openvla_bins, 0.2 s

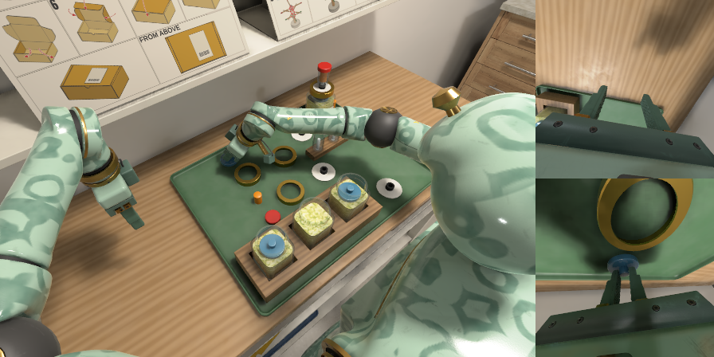R -117 -73 855, -50 33 80, -41 73 -55, 16. L -276 65 573, 3 62 79, -59 -63 51, 60. Base. Camera 662, -4 -61 -79

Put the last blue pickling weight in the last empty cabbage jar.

134 124 108 127 123 121 0 128 128 128 128 128 128 139 128 128 128
